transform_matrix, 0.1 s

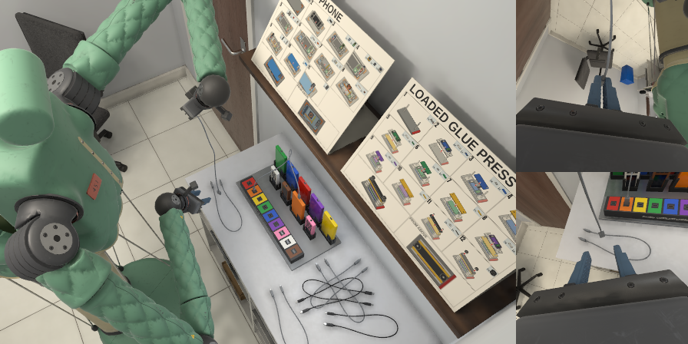R 400 153 159, 49 51 -71, 73 -69 0, 42. L 415 241 564, -45 42 -79, -69 -73 1, 6. Base. Camera 578 -699 1625, 3 54 -84, 100 -9 -3
right matrix: 0.488 0.725 0.486 0.400 0.512 -0.689 0.514 0.153 0.707 -0.002 -0.707 0.159; gripper: 0.042
left matrix: 0.568 -0.688 -0.451 0.415 -0.544 -0.725 0.422 0.241 -0.617 0.006 -0.787 0.564; gripper: 0.006
base: 0.000 0.000 0.000

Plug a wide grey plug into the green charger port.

right matrix: 0.462 0.749 0.475 0.407 0.514 -0.663 0.545 0.158 0.723 -0.008 -0.691 0.150
left matrix: 0.569 -0.688 -0.450 0.414 -0.544 -0.725 0.422 0.241 -0.617 0.005 -0.787 0.564; gripper: 0.000
